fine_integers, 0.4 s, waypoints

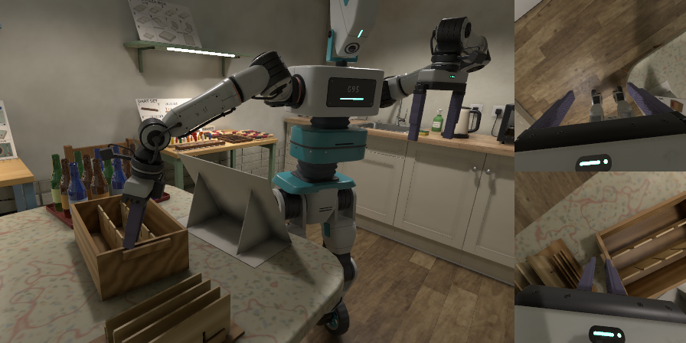R 300 -731 885, -8 -24 -97, -95 32 0, 22. L 439 37 1129, 0 0 -100, 0 -100 0, 128. Base. Camera 994 -726 1250, -87 39 -28, 40 92 4
29993,-73102,88509,17009,-23741,2238,2231,43901,3688,112873,31414,27,12,12800,0,0,0

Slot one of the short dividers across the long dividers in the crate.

39577,-70733,87638,22195,-19526,2917,2231,43909,3683,112869,31409,28,8,12800,-21,1,-1
